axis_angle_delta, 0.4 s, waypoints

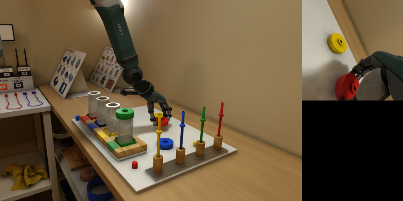R 673 -66 52, 9 -27 -96, 97 24 2, 53, tips 15 12 124, 21 80 125, 4 80 125. Base. Camera 137 -797 418, 53 80 -30, 84 -55 2

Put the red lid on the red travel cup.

position: -3.7 5.3 7.1; rotation: -0.09 0.03 1.00 5.0; gripper: 3.8; thumb: 0.1 0.9 -0.1; index: 0.0 -0.6 -0.1; middle: 0.0 -0.3 0.0
base: 0.0 0.0 0.0
